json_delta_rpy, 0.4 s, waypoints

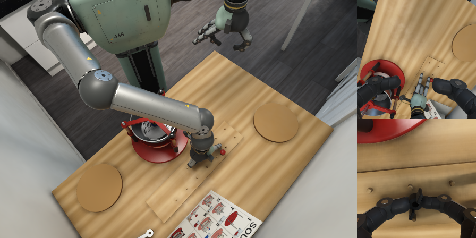R 570 73 24, 0 1 -100, -38 93 0, 12, tips 0 -17 128, 23 95 135, 0 12 130, -23 95 136. L 344 261 353, 0 0 -100, 71 70 0, 40, tips 0 29 129, 23 -102 129, 0 -28 130, -23 -102 129. Base. Camera 766 -39 873, -42 10 -90, 37 93 -7

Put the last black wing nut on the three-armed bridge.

{"right": {"position": {"x": -0.7, "y": 0.2, "z": 16.3}, "rotation": {"roll": -0.1, "pitch": 0.0, "yaw": 0.0}, "grip": 0.00, "thumb": {"thumb_x": 0.0, "thumb_y": 6.9, "thumb_z": -2.6}, "index": {"index_x": 0.0, "index_y": -11.1, "index_z": 7.0}, "middle": {"middle_x": 0.0, "middle_y": -11.3, "middle_z": -5.6}, "ring": {"ring_x": 0.0, "ring_y": -6.4, "ring_z": 4.5}}, "left": {"position": {"x": -0.1, "y": 0.0, "z": 0.0}, "rotation": {"roll": 0.1, "pitch": 0.0, "yaw": 0.0}, "thumb": {"thumb_x": 0.0, "thumb_y": 0.0, "thumb_z": -0.8}, "index": {"index_x": 0.0, "index_y": 0.4, "index_z": 0.7}, "middle": {"middle_x": 0.0, "middle_y": -0.5, "middle_z": 0.3}, "ring": {"ring_x": 0.0, "ring_y": -0.2, "ring_z": 0.4}}}
